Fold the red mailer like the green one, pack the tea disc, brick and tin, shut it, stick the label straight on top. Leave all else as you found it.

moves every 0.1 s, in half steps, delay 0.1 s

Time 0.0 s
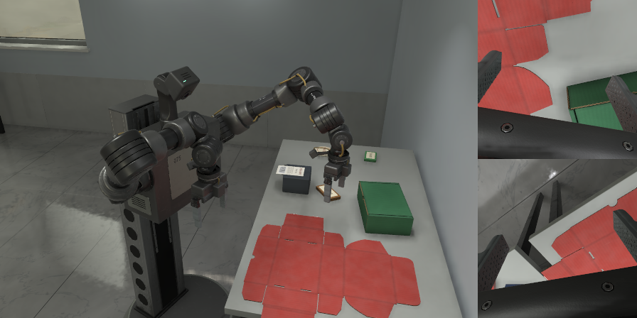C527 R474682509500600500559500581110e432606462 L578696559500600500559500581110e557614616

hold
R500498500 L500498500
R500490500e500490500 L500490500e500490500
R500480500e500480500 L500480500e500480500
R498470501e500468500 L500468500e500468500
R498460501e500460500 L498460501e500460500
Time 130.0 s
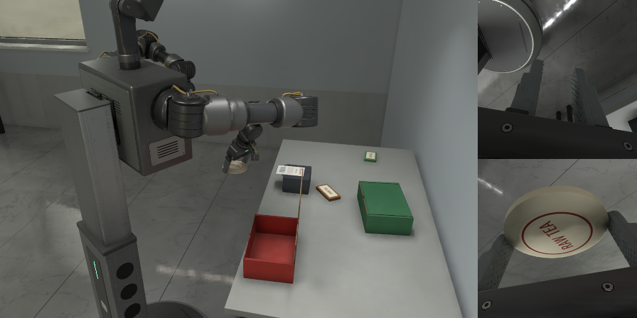C527 R493700618473591530426500433099e545616553 L447686660506599492594497533030e399593703

B500502418
L500500500 B500502416
L501498497 B501502417
B501502417
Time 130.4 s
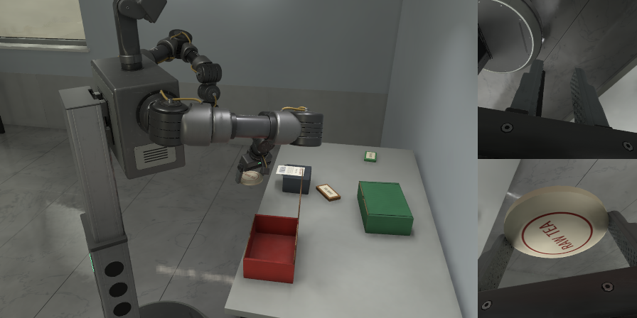C527 R507700595481591536412500453099e542616520 L472686647504599491599497510030e435593701

B501502414
B501502417
B502502421
B502502423
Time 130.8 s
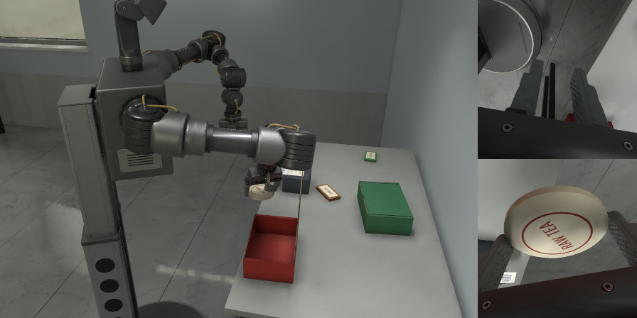C527 R515700569490591539403500476099e531616488 L494686627502599490599497485030e471593689

B502502427
L498500501 B501502432
B502503438
B502503445
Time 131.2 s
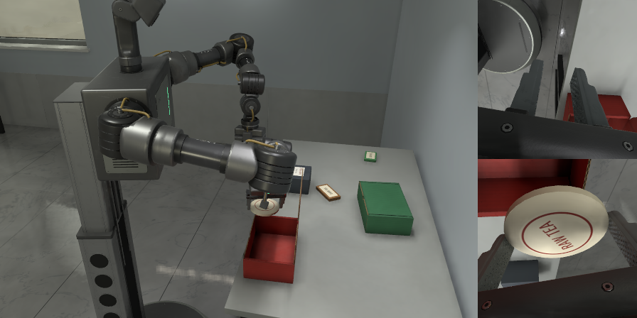C527 R517700543499591541400500499099e510616457 L509686605499599490593497462030e505593667

B502503452
L499500503 B502503457
B502503467
R499498503 B501503474
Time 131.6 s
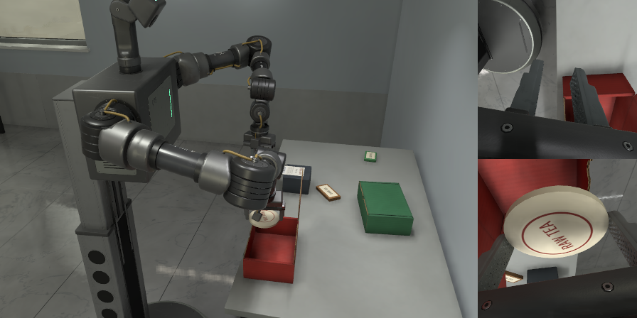C527 R515700530504591541401500511099e500616447 L515686593498599490588497452030e517593656

L499500503 B501503483
B501503492
hold
R501500502
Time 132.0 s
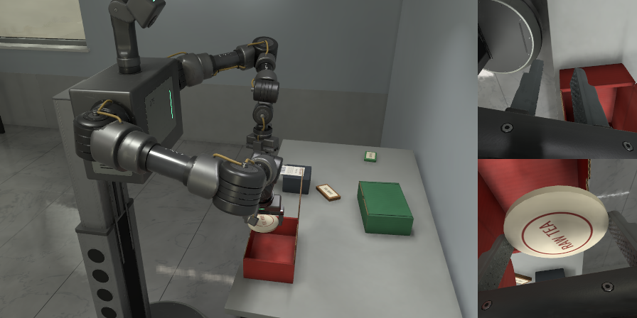C527 R514700526506591540401500515099e494616442 L517686588498599490585497448030e522593650

hold
R500500500
hold
hold
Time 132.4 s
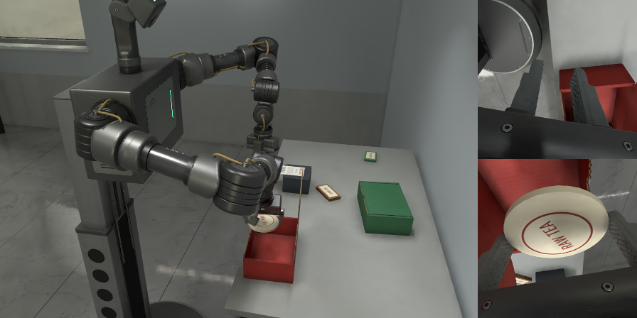C527 R514700526506591540401500515099e494616442 L517686588498599490586497448030e522593650

hold
R523532497 B500500500
R545566494
R540594494
R520600496
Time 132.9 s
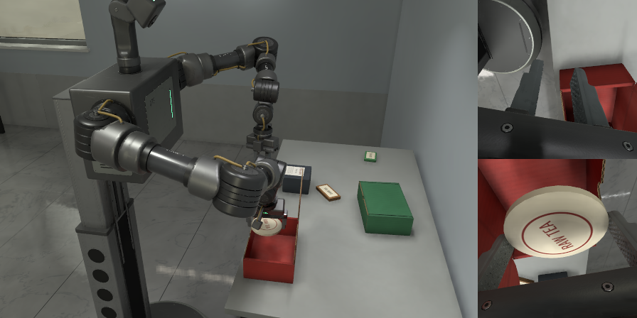C527 R518706526506591540401499515099e494620444 L517686588498599490586497448030e522593650

R505596497e491560521
R499586498e491552521
R500568500
R498552501
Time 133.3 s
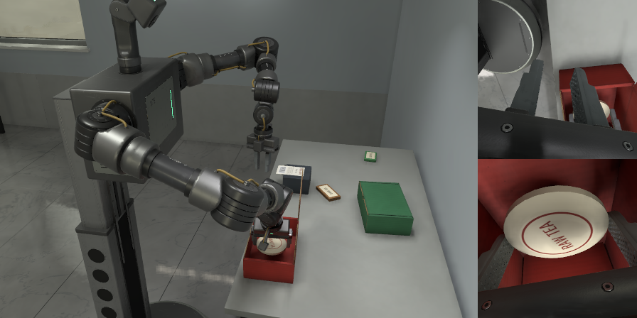C527 R521726525506591540401499515099e492633449 L517686588498599490586497448030e523593650

R500530500
hold
hold
hold
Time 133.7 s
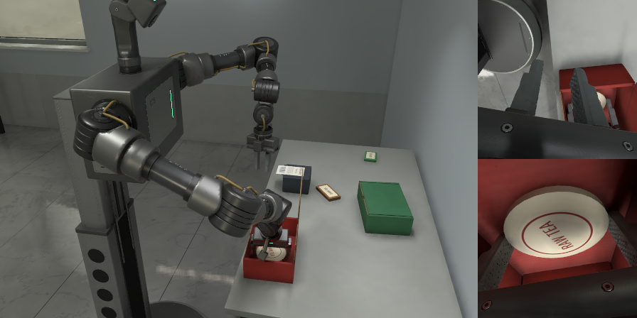C527 R521731525506591540401500515099e492636450 L517686588498599490586497448030e523593650

hold
R500500500500500500511
hold
hold
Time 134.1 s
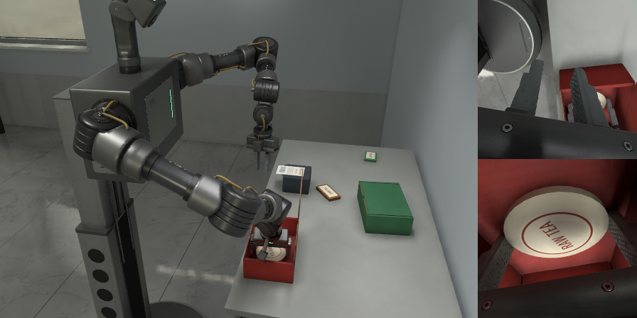C527 R521731525506591540401500515103e492636450 L517686588498599490586497448030e522593650

hold
R497492499 L507502505500498500540
R496452500 L542514527498484501540
R494408501 L583528553496468500540
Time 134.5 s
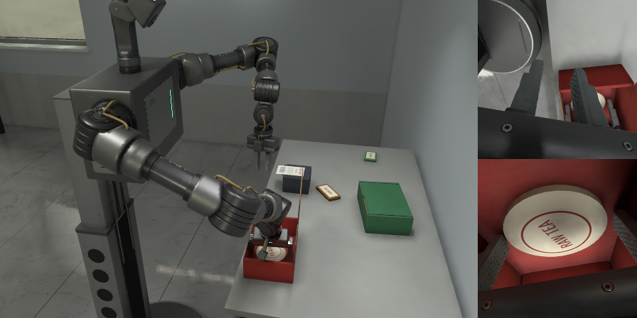C527 R521729525506591540401500515110e492634449 L520687589498599490587497451039e522593652

R490380499e513422466 L610536573496458500540
R484382491e508416460 L618538580496456500531
R472402461 L617538578496456500500
R460424426 L617536573496456500500
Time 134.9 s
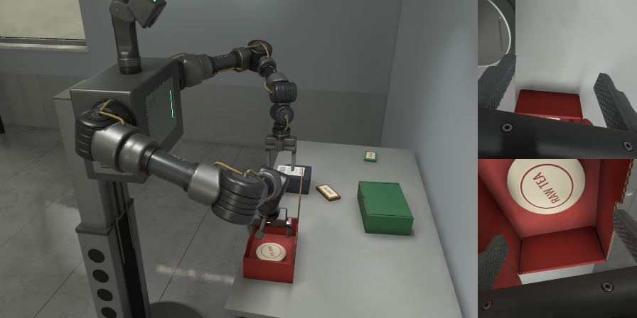C527 R519709524507591540401500515110e494623444 L539693602500599487596496474085e517598660

R449442396 L616536572494456501500
R444448383 L619536573494456501500e507524492
R439454378 L618538575494456501500e515528478
R440454380 L618538575494456501500e523532463
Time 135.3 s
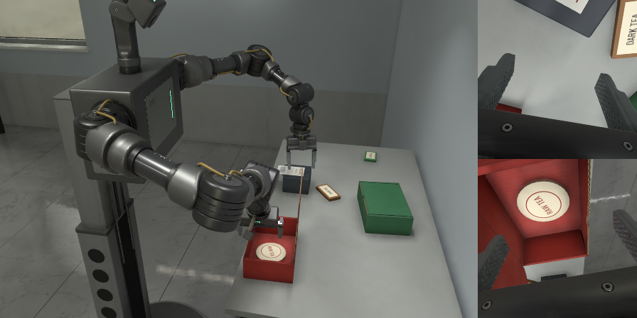C527 R509697505507591540401500515110e485614426 L561701616503599483600498503085e516603662

R440456380 L617538573494456501500e528538446
R442458388 L609536568494460501500e536542428
R460472422 L575524546496472500500
L535510520
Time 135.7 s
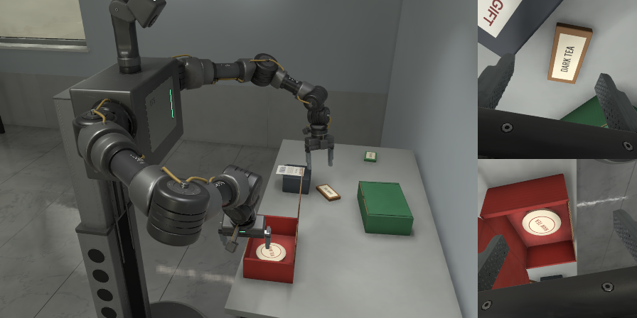C527 R498689483507591540401500515110e467606406 L582708630506598480595501530085e521609652

R496498493
R499500503
hold
hold
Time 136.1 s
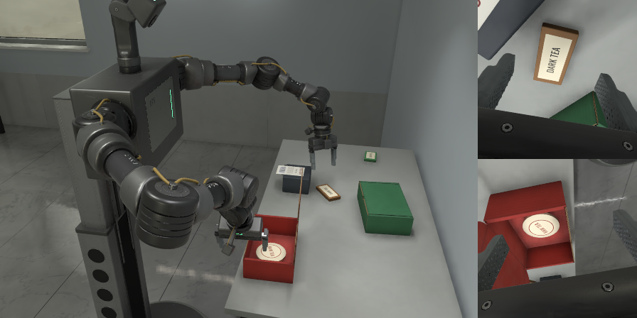C527 R497688481506591540401500515110e462604403 L584709631507598480594500533085e523612649

hold
L502496495
R499500498
L501498497
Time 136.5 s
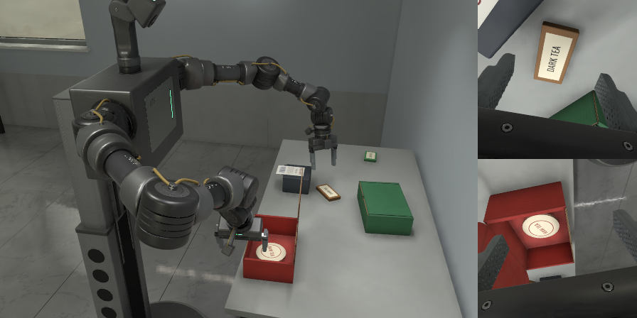C527 R497688481506591540401500515110e462605403 L585708631507598480595500533085e523612649

hold
hold
hold
L510540472
L520578444
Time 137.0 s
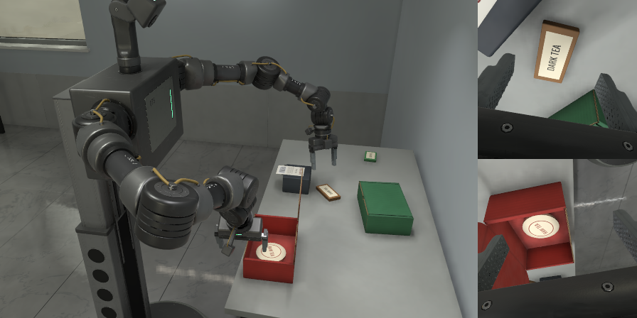C527 R497688480506591540401500515110e462605403 L585708630507598480595500533085e523611648

L523598433
L521590446
L512578468e500580411
L502564487502500499495
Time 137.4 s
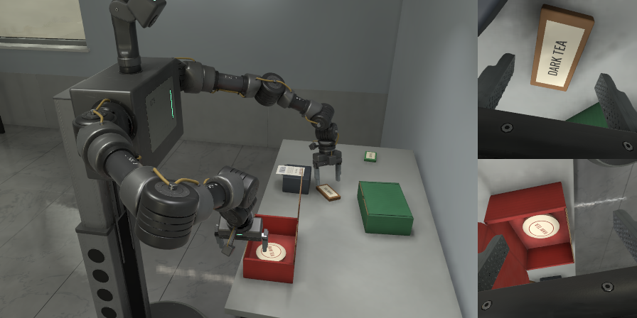C527 R497688480506591540401500515110e462605403 L589726619506598480595501533085e526630627

L500536500
hold
L503502501499500498495
L500502500500500500500
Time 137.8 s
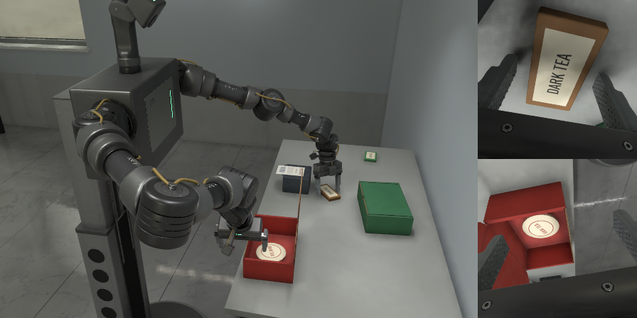C527 R497688481506591540401500515110e462605403 L589732619507598480595500533080e525635622

L500500500500500500495
R500500500
L500500500500500500495
hold
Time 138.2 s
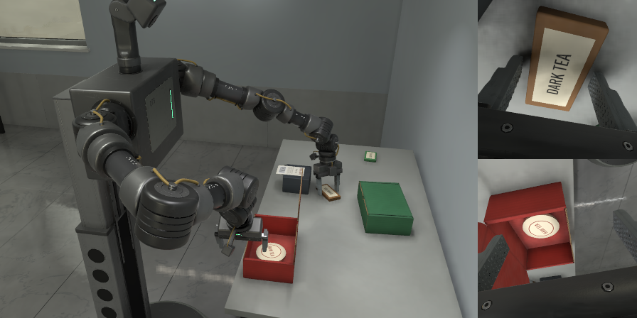C527 R497688480506591540401500515110e462605403 L589732618507598480595500533070e525635622

L500500500500500500495
hold
L500498500500500500495
hold
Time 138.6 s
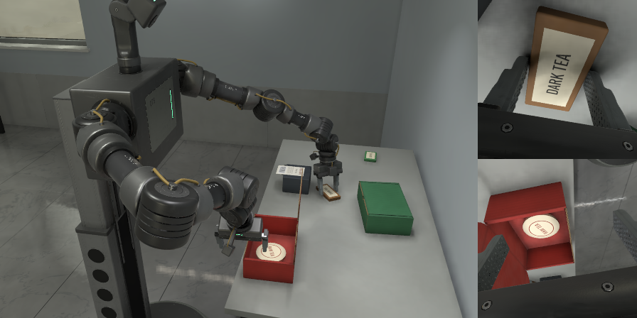C527 R497688480506591540401500515110e462605403 L589732618507598480595500533060e525635622

L498500501500500500495
hold
hold
L500500500
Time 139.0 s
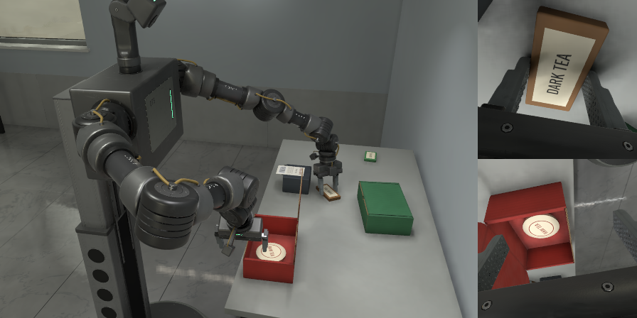C527 R497688480506591540401500515110e462605403 L589732618507598480595500533054e525635622

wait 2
L503470501
L504434500
L510392497
L508374494
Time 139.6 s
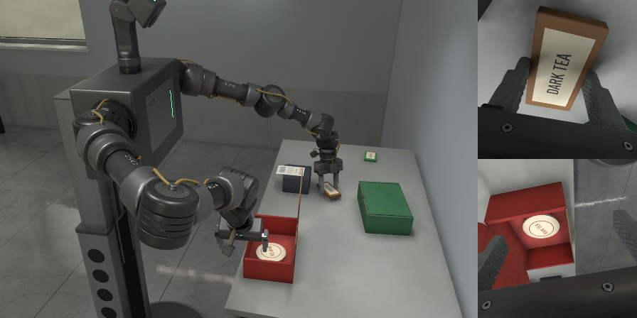C527 R497688480506591540401500515110e462605403 L590727619507598480594500533054e526630626

L503376480500502500500
L492400459500504500500
L474448426498508501500
L458484397498512501500
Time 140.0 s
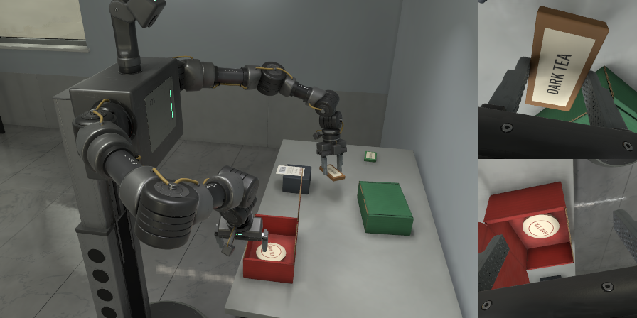C527 R497688480506591540401500515110e462605403 L590705615507598481595499532054e528612636

L444506387501516502500e501492493
L431510394500516500500e502492499
L408506427500516500500e491496530
L386504461498514501500e481498558
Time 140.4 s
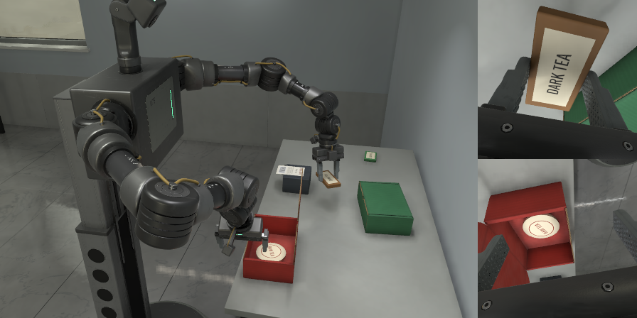C527 R497688480506591540401500515110e462605403 L578704593505598480598499522054e527609638

L372500490498514501500
L363500499498514501500
L365500498498516501500
L373500484499516503500
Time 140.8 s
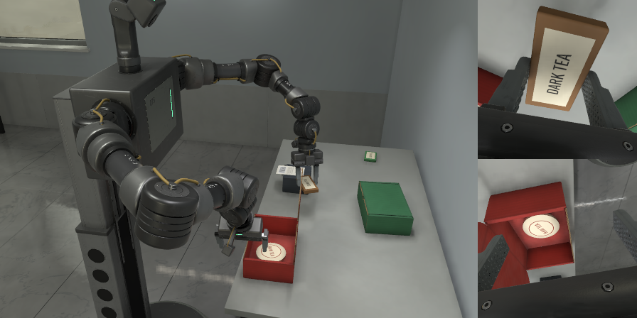C527 R497688481506591540401500515110e462605403 L557705590504598480599499514054e523609649

L398500450501516502500e503504494
L425502415501516502500e526504447
L447502385501516502500
L460504374501514502500
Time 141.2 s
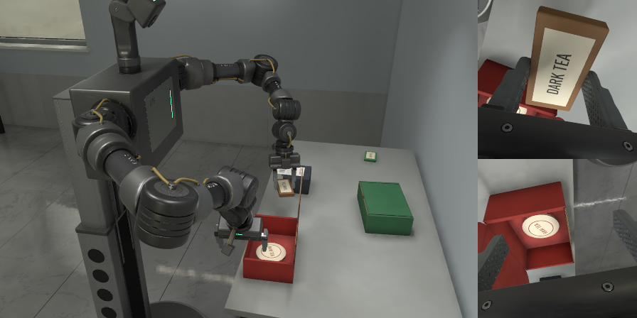C527 R497688481506591540401500515110e462605403 L537705582501598479600499503054e523610650

L461502369500514500500
L460502367498516501500
L461500369498516501500e522506372
L461502369500514500500
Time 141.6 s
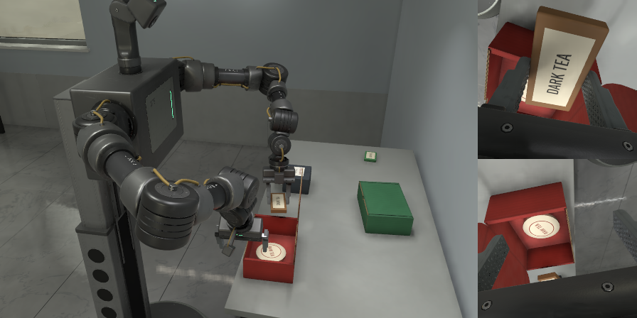C527 R497688480506591540401500515110e462605403 L529705557499598480600500493054e530613628

L465502371499514498500
L466508378499514498500
L477532406500512500500
L486560437
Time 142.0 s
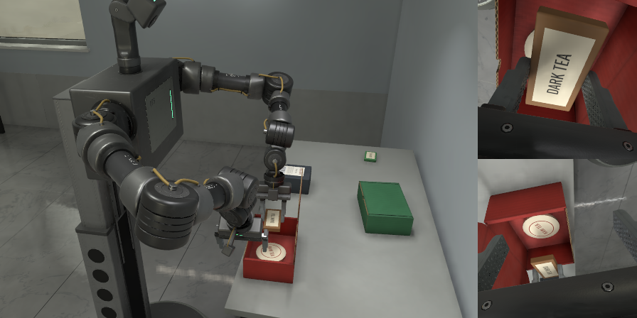C527 R497688480506591540401500515110e462605403 L522706532497598480599500483054e531615603

L500582470
L507588492e483554482
L508578502e486546491
L505558502499500498500e489534497
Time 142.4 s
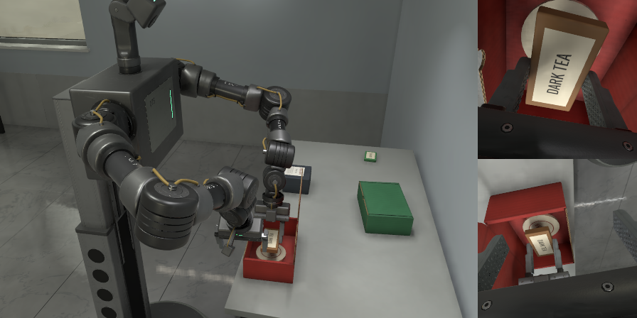C527 R497688480506591540401500515110e462605403 L520720524495598480598501480054e528625592

L500532500
hold
hold
L499500503
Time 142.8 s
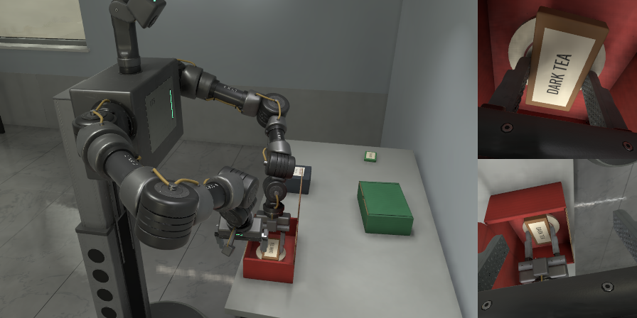C527 R497688480506591540401500515110e462605403 L521728524496598480598500480054e526630591

hold
L501500502500500500512
hold
hold
hold
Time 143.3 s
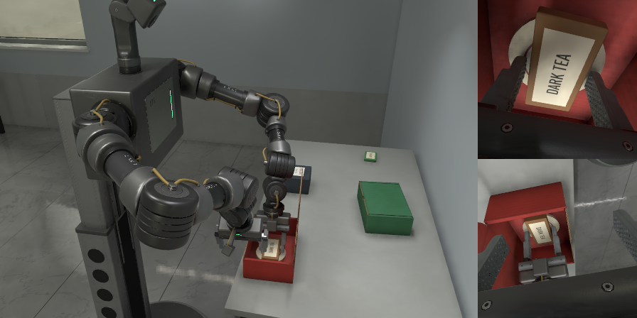C527 R497688480506591540401500515110e462605403 L521728524496598480598500480066e526630592

L498478501
L494438501
L491406505
L491394512e520428521
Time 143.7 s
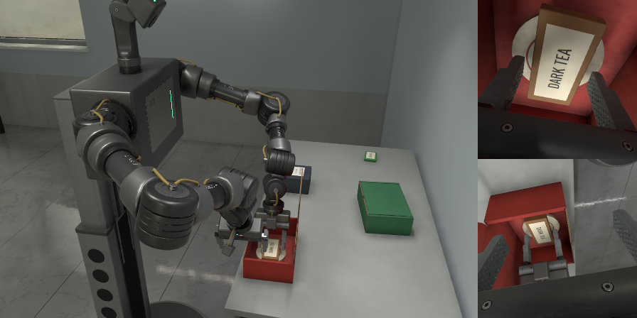C527 R497688480506591540401500515110e462605403 L521723524496598480598500480066e527627593

L491408534e519432540
L495428562
R488500511 L496448590
R466500530 L499458607
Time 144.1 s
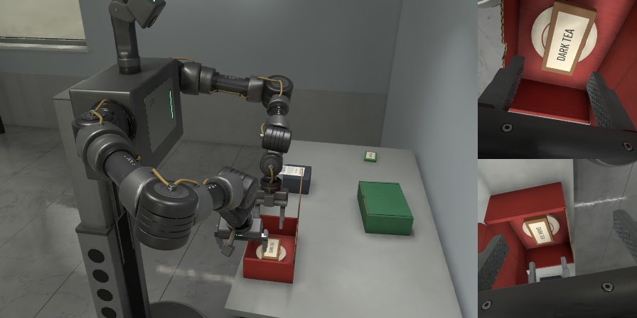C527 R497688480506591540401500515110e462605403 L519705530496598480598499480066e531615600

R458498536 L498462619
R471498522 L497464622e491468623
L496464620e483466620
L497464617e475464618
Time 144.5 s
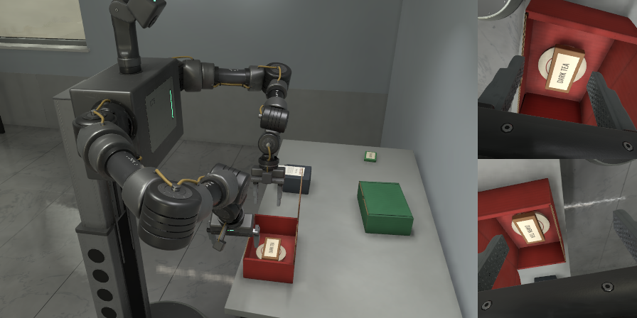C527 R491688485506591540401500515110e463606404 L519697552496598479598499480066e531609622

L497464617e466466618
L498462619
L498470597
L497486554
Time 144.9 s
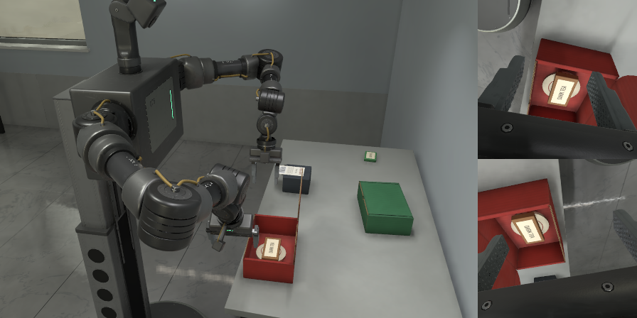C527 R491688485506591540401500515110e463606404 L519690574496598479598500480066e525602646

hold
L501500497
hold
hold
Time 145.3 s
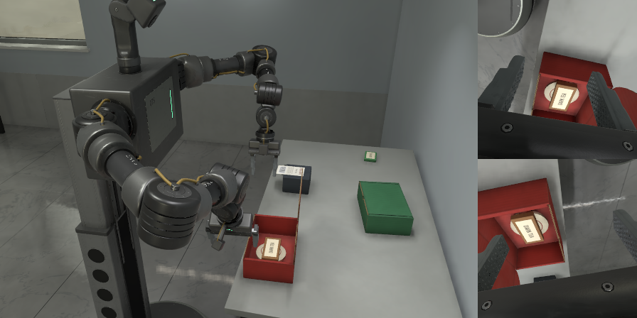C527 R491688485506591540401500515110e463606404 L518688581496598479598500480066e521601653

hold
R498498505 L500500504
R498498505 L500502504
L500502504
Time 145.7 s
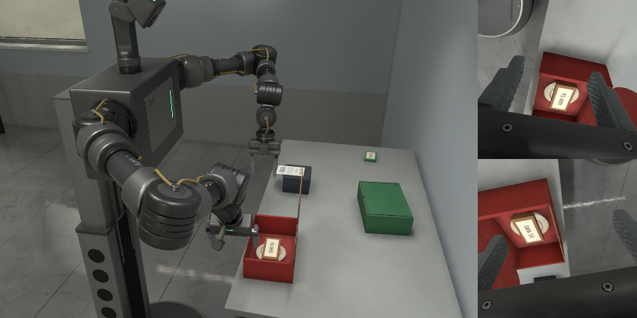C527 R491688485506591540401500515110e463606404 L518688582496598480598500480066e521601653

hold
hold
hold
B500500501
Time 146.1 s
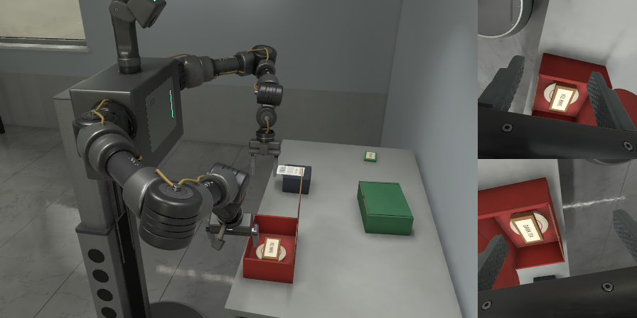C527 R491688486506591540401500515110e463606404 L518689582496598480598500480066e521601654

B500500505
B500500512
R501500502 L500500500 B500500520
B500500527
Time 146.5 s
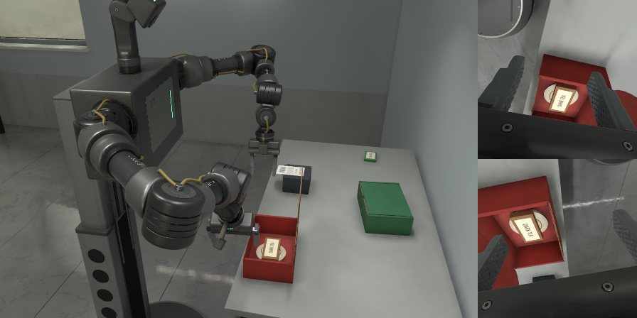C527 R492688487505591540401500514110e466606405 L518689584496598480598500482066e520601655

L499500503 B500500534
B500500540
B500500546
B500500552
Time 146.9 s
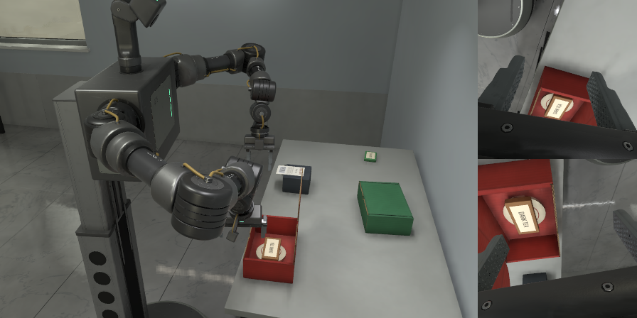C527 R497688496501591541400500504110e479606411 L514689594498598479600500491066e509601666

R501500502 L499500503 B500500558
L499500503 B500500562
B500500567
R498498501500498500500 B500500570
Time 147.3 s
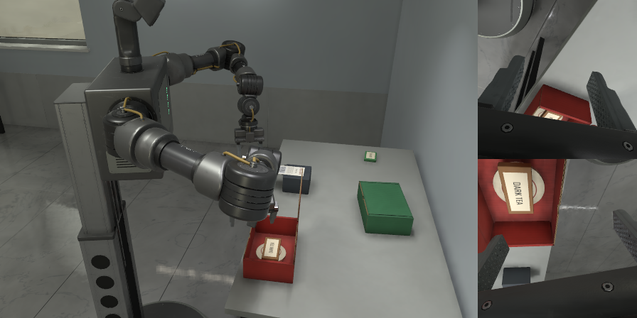C527 R505688512495591540401500487110e501606426 L505689612502598479600500508066e488601681

R498498501 B500500575
B500500578
L498500501 B500500581
B500500583
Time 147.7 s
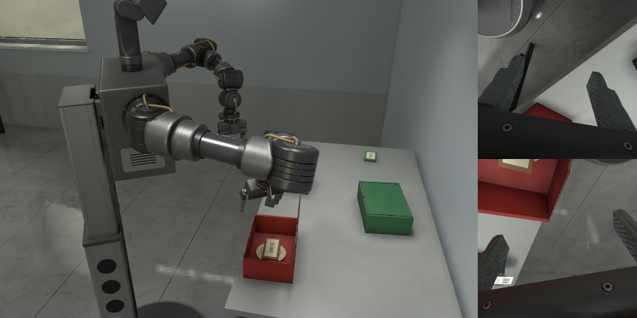C527 R511688534486591538406500465110e526606450 L489689632506598480596500530066e457601696

B500500586
B500500586
B500500586
B500500587
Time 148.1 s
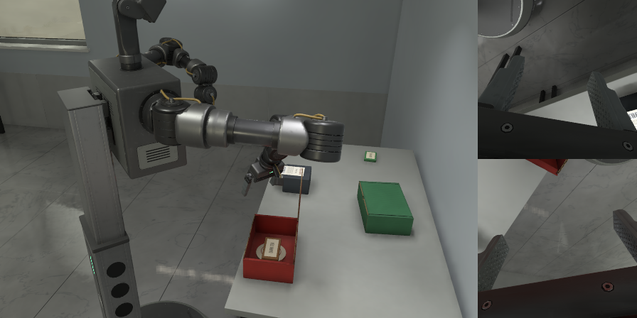C527 R512688561477591533418500443110e547606482 L466689650511598482585500552066e419601704

B500500586
B500500585
B500500583
B500500580
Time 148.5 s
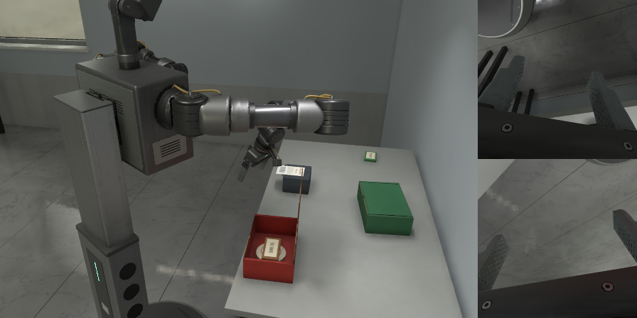C527 R505688587469591526435500424110e560606520 L438689662515598486569500572066e379601702

B500500578
B500500574
B500500570
B500500566
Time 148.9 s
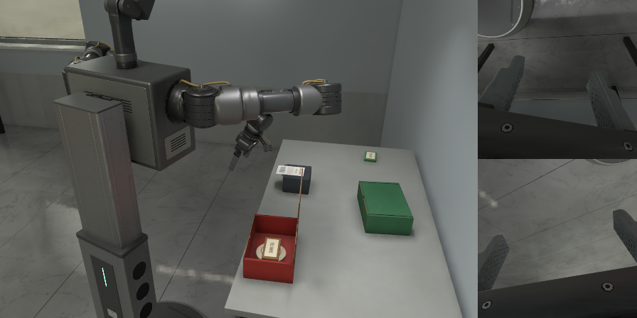C527 R494688609464591518454500411110e562606556 L412689666518598490551500586066e345601692

B500500561
B500500555
L502498499 B500500550
R502500499 B500500543
